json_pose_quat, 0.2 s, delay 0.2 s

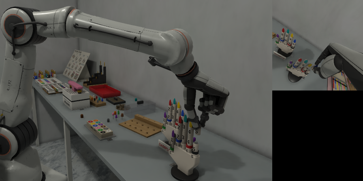R 387 -511 213, 6 -3 -100, 89 -46 7, 0, tips 20 51 176, 23 79 178, 9 64 90, -15 61 79, -31 60 72. Base. Camera -328 -705 508, 82 50 -26, 53 -85 2
{"arm": {"position": [0.387, -0.511, 0.213], "rotation": [0.028, 0.854, 0.519, 0.017], "gripper": 0.000, "thumb": [0.020, 0.051, 0.176], "index": [0.023, 0.079, 0.178], "middle": [0.009, 0.064, 0.090], "ring": [-0.015, 0.061, 0.079], "little": [-0.031, 0.060, 0.072]}, "base": [0.000, 0.000, 0.000]}

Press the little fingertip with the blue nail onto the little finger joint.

{"arm": {"position": [0.382, -0.509, 0.196], "rotation": [0.033, 0.865, 0.498, 0.047], "thumb": [0.023, 0.069, 0.170], "index": [0.027, 0.062, 0.172], "middle": [0.009, 0.064, 0.089]}}
